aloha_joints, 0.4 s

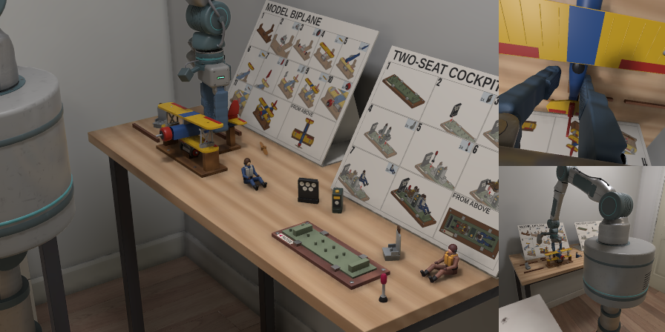R joints 6 57 100 1 24 16, 571 -58 70, -2 1 -100, 39 92 0, 36. Torso joints 337. Base. Camera -704 -1334 726, 68 62 -39, 66 -75 -4
[0.111, 1.000, 1.741, 0.017, 0.420, 0.277, 0.40, 0.337, 0.000, 0.000, 0.000]

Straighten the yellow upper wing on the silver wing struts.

[0.109, 0.997, 1.738, 0.023, 0.430, 0.270, 0.40, 0.337, 0.000, 0.000, 0.000]
